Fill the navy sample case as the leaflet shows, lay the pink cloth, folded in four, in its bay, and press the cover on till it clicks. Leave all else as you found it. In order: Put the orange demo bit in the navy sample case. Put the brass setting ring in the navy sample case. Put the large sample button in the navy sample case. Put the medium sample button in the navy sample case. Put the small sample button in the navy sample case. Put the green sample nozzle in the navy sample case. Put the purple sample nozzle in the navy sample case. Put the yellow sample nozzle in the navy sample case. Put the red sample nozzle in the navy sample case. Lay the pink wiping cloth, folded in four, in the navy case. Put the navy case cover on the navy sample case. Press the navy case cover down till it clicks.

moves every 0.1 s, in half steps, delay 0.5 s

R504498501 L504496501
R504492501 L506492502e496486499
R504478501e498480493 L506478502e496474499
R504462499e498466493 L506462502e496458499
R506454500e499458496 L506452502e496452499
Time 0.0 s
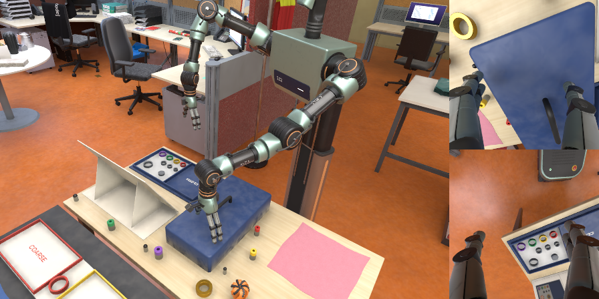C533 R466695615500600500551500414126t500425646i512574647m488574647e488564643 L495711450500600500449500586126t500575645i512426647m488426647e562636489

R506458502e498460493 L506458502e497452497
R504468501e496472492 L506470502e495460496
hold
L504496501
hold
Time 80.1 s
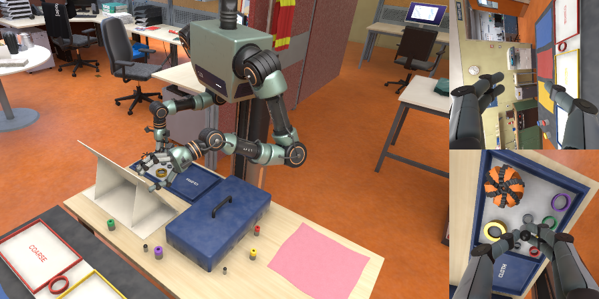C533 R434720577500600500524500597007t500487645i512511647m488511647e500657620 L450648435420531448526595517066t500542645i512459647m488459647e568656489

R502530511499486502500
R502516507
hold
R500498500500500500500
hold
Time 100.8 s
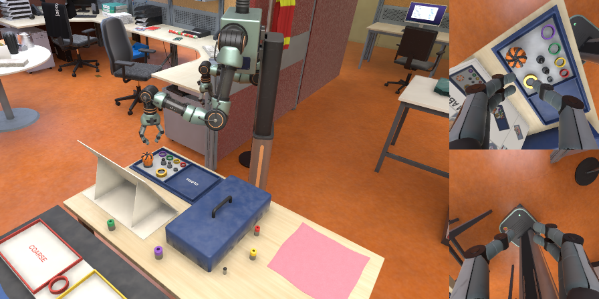C533 R483711705504600504574494567029t500477646i512523647m488523647e559658691 L423699571497600498594504534026t500522645i512479646m488479646e501659557

B504526546
B504530554
B504534562
B504538568
B505541575
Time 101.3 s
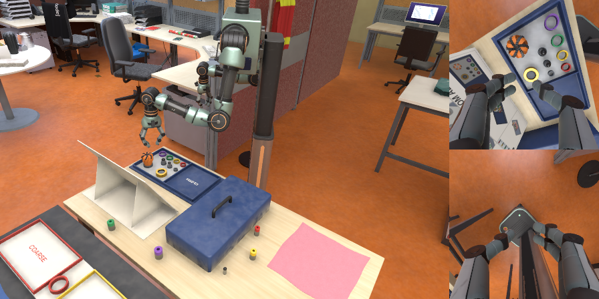C533 R478711697504600503569495572029t500477646i512523647m488523647e554658687 L427699559497600497591504541026t500522645i512479646m488479646e505660549

L503498497 B505542577
B505544579
B504546582
B504545581
B504543578
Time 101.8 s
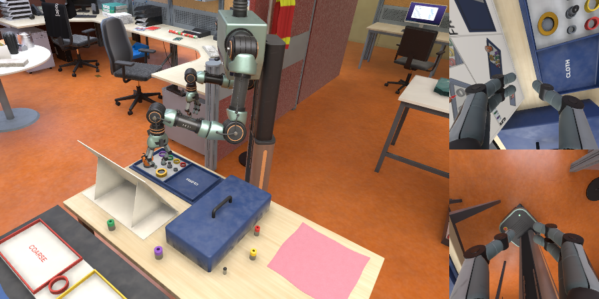C533 R462711661503600505550495586029t500477646i512523647m488523647e539658670 L445699516497600497579504561026t500522645i512479646m488479646e523659525

B504540573
B504538570
B504535564
B504530554
B504526546
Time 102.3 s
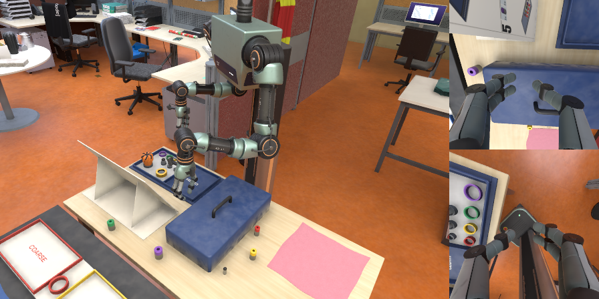C533 R454711614501600506523494597029t500477646i512523647m488523647e525658646 L481700469498600497558504581026t500522645i512479646m488479646e553659502

B503521538
B502515528
B501508516
B501503507
hold
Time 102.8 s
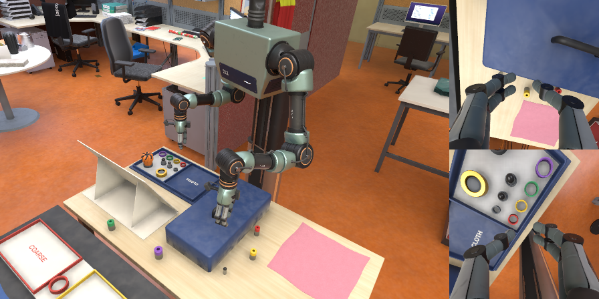C533 R459711578500600506501494600029t500477646i512523647m488523647e520658625 L516699443499600497538504592026t500522645i512479646m488479646e580659491

hold
hold
hold
hold
hold
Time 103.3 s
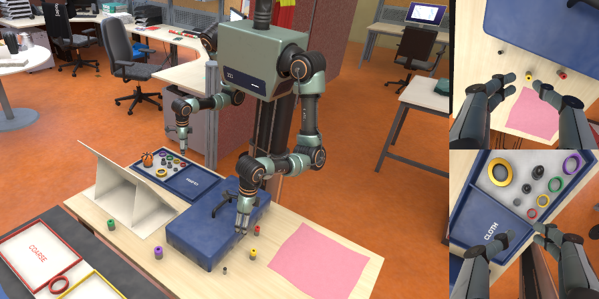C533 R461711570500600506495494600029t500477646i512523647m488523647e519658620 L526699439499600496533504594026t500522645i512479646m488479646e586660490

hold
hold
L481498481502508501500
L463500455503516499500t500496499i500503499m500502499
L449506435505522498500t500498500i500502500m500502500
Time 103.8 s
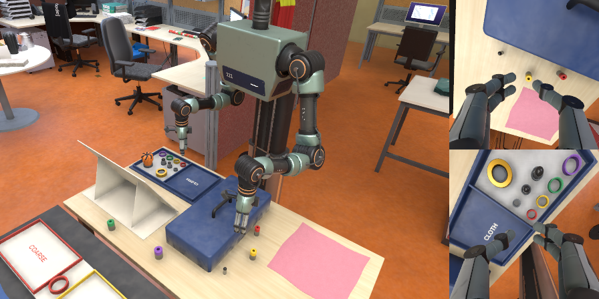C533 R460711570500600506495494600029t500477646i512523647m488523647e519658620 L526699438499600496533504594026t500522645i512479646m488479646e586659489

L443520428505526498500t500497500i500502500
L454550445503518499500t500494498i500504499m500504499
L473578469500508500500t500501500i500500501m500500501
L491592490
L500594500i500498501
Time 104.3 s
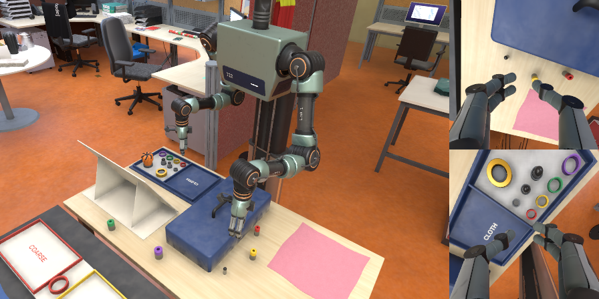C533 R460711570500600505495495600029t500477646i512523647m488523647e520658620 L519700430500600499542501591023t500520645i512480646m488480646e576658483

L503586503
L501574503
L502556501
L502540501
L501518503
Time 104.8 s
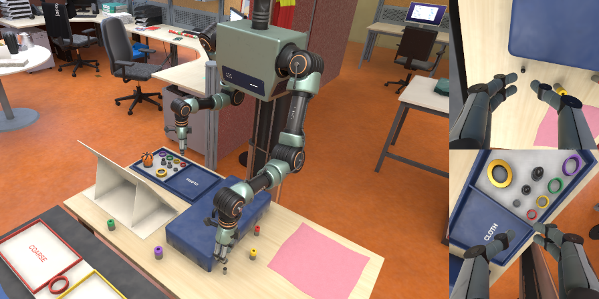C533 R460711570500600505495494600029t500477646i512523647m488523647e520658620 L512720422501600501550499586022t500520645i512481647m488480647e565656480

hold
hold
hold
hold
hold
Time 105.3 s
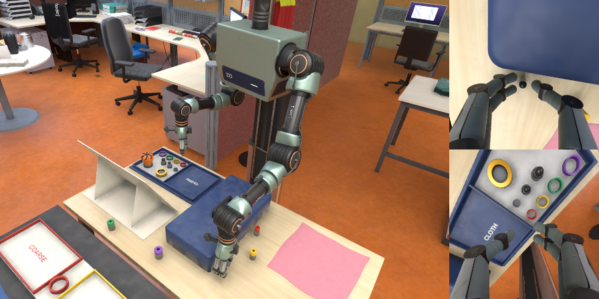C533 R460711570500600506495494600029t500477646i512523647m488523647e520658620 L512734421501600501550499587023t500521645i512480647m488480647e562655480

L502500501t500496501i500506500m500506500
L503500499499500502500
Lt500496500m500506499
Lt500494500i500506500m500506500
Lt500494500i500506500m500506500
Li500506500m500505500
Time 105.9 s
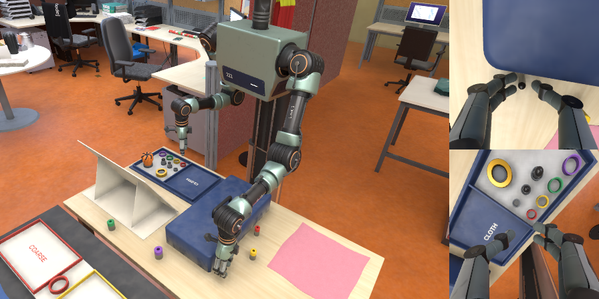C533 R460711570500600506495494600029t500477646i512523647m488523647e520658620 L512734422500600500550500587023t500521645i512481647m488480647e562655480

Lt500494500i500506500m500506500
Lt500499499i500502499m500503499
Lt500496498i500503498m500503498
Lt500495498i500504498m500503498
Li500503499
